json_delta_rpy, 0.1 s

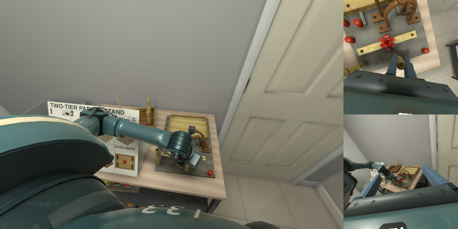R 343 -233 1201, 45 89 -7, 88 -45 -12, 110. L 382 154 909, 37 -2 -93, -6 -100 0, 18. Base. Head 34 40. Camera 99 48 1411, 63 43 -65, 56 -83 0

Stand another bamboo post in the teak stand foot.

{"left": {"position": {"x": 0.0, "y": 0.0, "z": 9.0}, "grip": 0.00}}
